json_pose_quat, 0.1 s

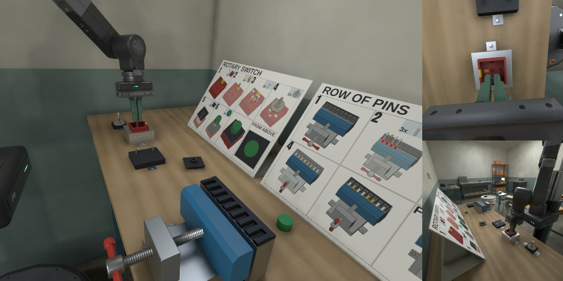R 486 137 73, 2 -14 -99, -100 -9 0, 5. Camera 372 -630 351, 43 80 -42, 90 -44 8
{"arm": {"position": [0.486, 0.137, 0.073], "rotation": [0.045, 0.737, -0.672, 0.052], "gripper": 0.005}}

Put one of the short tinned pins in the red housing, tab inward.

{"arm": {"position": [0.486, 0.138, 0.071], "rotation": [0.046, 0.737, -0.672, 0.053], "gripper": 0.000}}
